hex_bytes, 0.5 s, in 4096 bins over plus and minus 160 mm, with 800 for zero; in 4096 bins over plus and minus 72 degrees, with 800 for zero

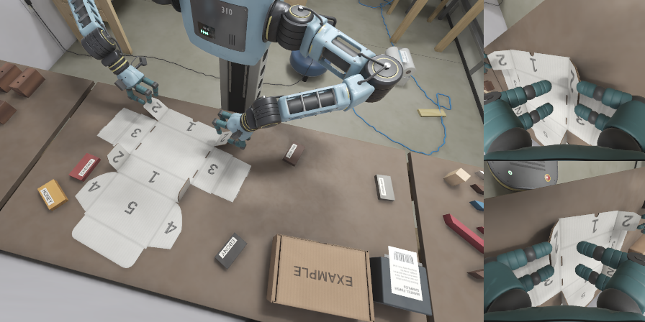R -290 627 547, 51 83 -25, 75 -56 -36, 28, tips 19 -22 108, 19 23 109, -19 23 109, -19 -22 108. L -23 628 419, -51 82 24, 74 57 -36, 29, tips 19 22 108, 19 -23 109, -19 -23 109, -19 22 108. Base. Camera 1489, 5 89 45, 100 -6 0

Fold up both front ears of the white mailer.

7F9AA1976800800800BF68007F580E8008008008008008008007FC80C7F955F971800800800BCA80080480E8008008008008008008007FB80B800800800
